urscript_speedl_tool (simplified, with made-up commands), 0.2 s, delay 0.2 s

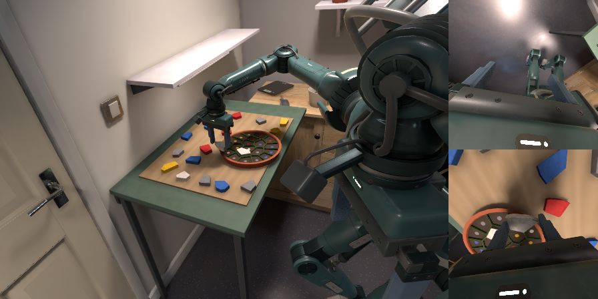R -70 551 876, -1 100 0, -81 0 59, 61. L 129 279 190, 0 100 0, -6 0 100, 110. Base. Camera 626, -5 55 83, 100 10 0

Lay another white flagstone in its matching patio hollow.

right: speedl(in_tool([-0.072, 0.048, 0.003, -0.05, 0.01, 1.29]), a=5)
right: rq_move(128)
left: speedl(in_tool([0.000, 0.000, 0.000, 0.00, 0.00, 0.00]), a=5)
left: rq_move(0)
set_base([0.000, 0.000, 0.00])
